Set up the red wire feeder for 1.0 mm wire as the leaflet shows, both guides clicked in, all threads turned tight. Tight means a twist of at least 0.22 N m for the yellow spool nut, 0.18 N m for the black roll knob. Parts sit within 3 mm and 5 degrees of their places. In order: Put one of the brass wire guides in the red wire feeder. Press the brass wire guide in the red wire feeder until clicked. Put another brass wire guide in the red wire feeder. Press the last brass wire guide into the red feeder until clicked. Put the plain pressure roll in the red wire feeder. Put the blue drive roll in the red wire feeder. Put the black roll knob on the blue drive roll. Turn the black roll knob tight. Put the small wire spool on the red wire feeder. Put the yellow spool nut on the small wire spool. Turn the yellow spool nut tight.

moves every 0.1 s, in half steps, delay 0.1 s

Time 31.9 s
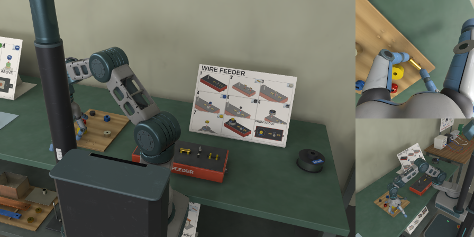C531 R397699535500600500404500529037t500472658i624500638m500529658r376500638e449603495

Rt500503498i498500502m500494497r501500501
Rt500506496i495500505m500489494r505500504
Rt500509496i493500506m500486494r507500506
Ri493500506m500488495r507500506
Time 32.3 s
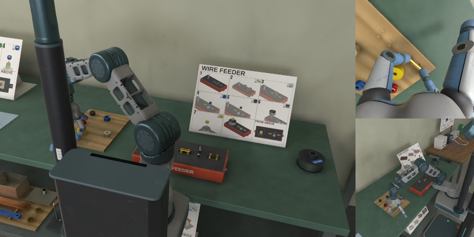C531 R397699535500600500404500529035t500473657i620500641m500527657r380500641e449603495

Ri493500505m500488495r507500505
Ri493500505r507500505
Ri493500505r507500505
R500498500i493500505r507500505
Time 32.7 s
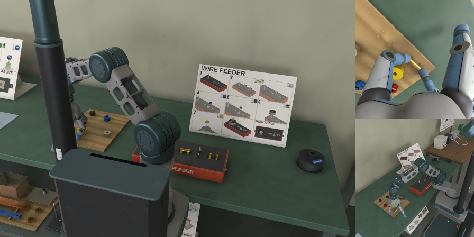C531 R397699535500600500404500529035t500473657i612500647m500527657r384500645e449603495

R500478500i493500505r507500505
R508454497i493500504r507500505
R536440490i494500503r507500505
R569442482i496500502r507500504
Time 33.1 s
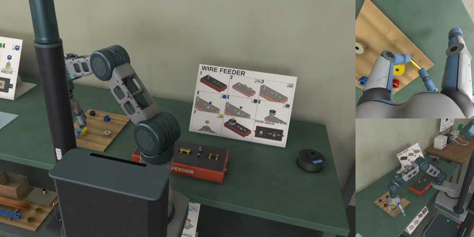C531 R400691534500600500404500529035t500473657i604500653m500527657r391500650e454599493

R590446477i495500502r507500504
R598450474498498499500i495500503r504500502
R601454473i495500502r505500502
R603458473
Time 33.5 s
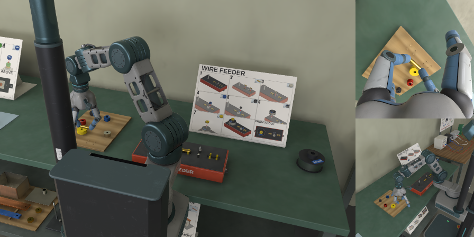C531 R420681529499600500404499529035t500473657i599500655m500527657r398500654e472589485

R603460472r504500502
R603462472
R606466470
R605468472
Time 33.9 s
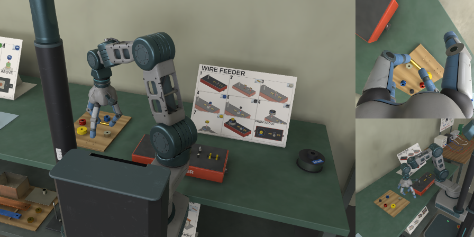C531 R442673523499600500404499529035t500473657i597500656m500527657r402500656e490583475

R607470473
R608472471499498497500
R608476471
R608478471
